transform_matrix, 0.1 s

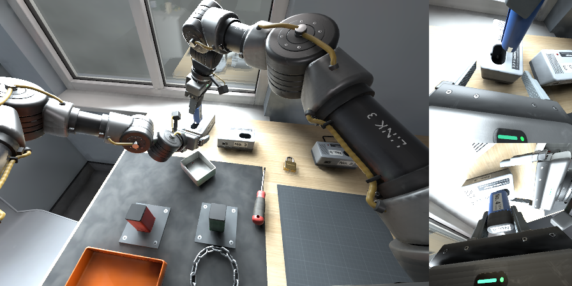R 664 48 142, 11 24 -96, -90 43 0, 45. L 631 58 31, 76 -36 -55, -43 -90 0, 100. Base. Head -2 48. Camera 129 -3 534, 67 -2 -74, -4 -100 0
right matrix: -0.418 -0.902 0.111 0.664 -0.870 0.432 0.238 0.048 -0.262 0.002 -0.965 0.142; gripper: 0.045
left matrix: 0.496 -0.426 0.757 0.631 -0.231 -0.905 -0.358 0.058 0.837 0.002 -0.547 0.031; gripper: 0.100
base: 0.000 0.000 0.000
head: -0.037 0.839

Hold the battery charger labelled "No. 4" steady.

right matrix: -0.418 -0.902 0.113 0.661 -0.870 0.432 0.238 0.061 -0.263 0.001 -0.965 0.136; gripper: 0.035
left matrix: 0.496 -0.426 0.757 0.630 -0.230 -0.905 -0.358 0.058 0.837 0.003 -0.547 0.031
